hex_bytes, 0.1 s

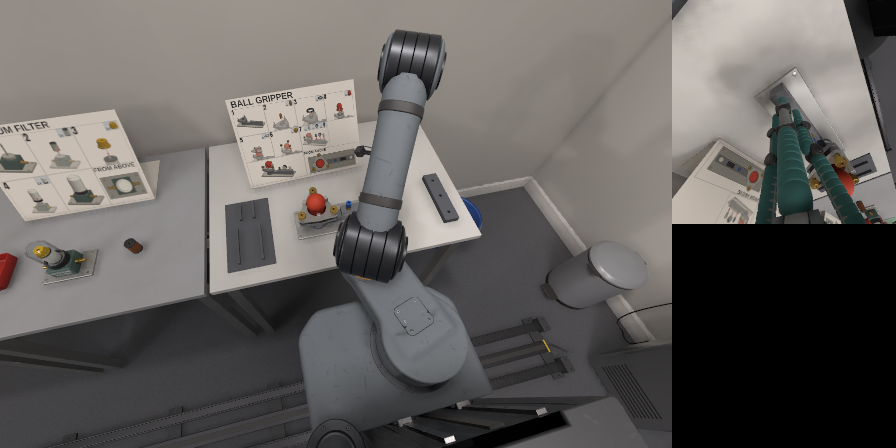R 148 753 567, 0 100 0, 35 0 -94, 20. Camera 843, 0 85 52, 100 0 0

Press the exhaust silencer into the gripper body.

800801821800800800FDB
